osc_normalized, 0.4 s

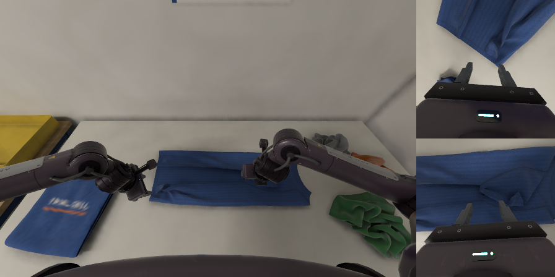R 425 -174 910, 38 0 -92, 0 -100 0, 60. L 385 243 896, 30 -3 -95, -84 -48 -25, 59. Base. Head 0 50. Camera 132 0 1481, 64 0 -77, 0 -100 0

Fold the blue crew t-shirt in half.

[0.213, 0.283, -0.002, -0.004, -0.026, 0.000, -0.09, -0.059, -0.040, -0.015, -0.131, -0.084, 0.400, -0.08, 0.000, 0.000, 0.000, 0.000, 0.000]
